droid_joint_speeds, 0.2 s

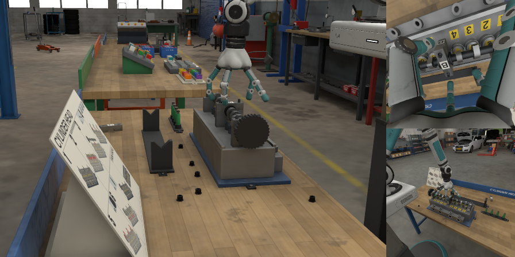R joints 21 32 127 2 20 -42, 444 -143 195, 2 0 -100, 94 34 2, 105, tips 0 -60 146, 113 -36 129, 36 49 147, -36 49 147, -112 -36 130. Torso joints 862. Base. Camera 789 1182 466, -16 -95 -26, -99 17 1

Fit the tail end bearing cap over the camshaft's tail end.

[0.00, -0.25, 0.04, -0.01, 0.21, 0.01, 0.33, 0.000, 0.000, 0.000, 0.000, 0.000, 0.000, 0.000, 0.000, 0.000, 0.000, 0.000, 0.000, 0.000, 0.000, 0.000, -0.001, 0.000, 0.000, 0.00]
